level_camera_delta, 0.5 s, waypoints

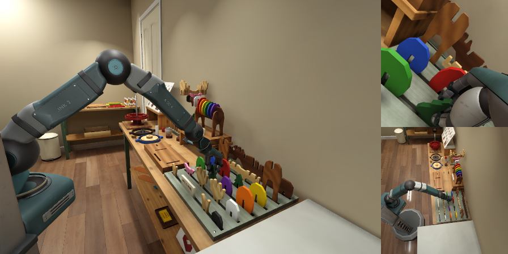R 113 412 753, 0 100 -1, 88 0 48, 5, tips 16 37 124, 24 57 125, 6 56 125. Base. Camera 1254, 1 26 97, 100 -3 0

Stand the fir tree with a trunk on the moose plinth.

R490400477500503500495t501510497i499495498m499495497 B500500500
